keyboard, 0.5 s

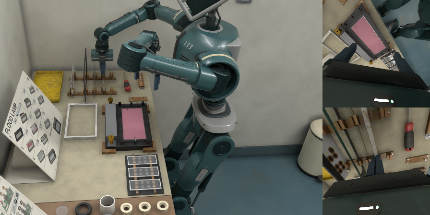R -243 1009 1676, 0 100 0, 99 0 13, 1. L -9 865 1366, 0 100 -1, 74 0 -67, 108. Base. Camera 1124, 4 59 81, 100 -7 0

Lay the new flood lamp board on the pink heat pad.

R> d15 r63 s25 k4 e4 l6 x1
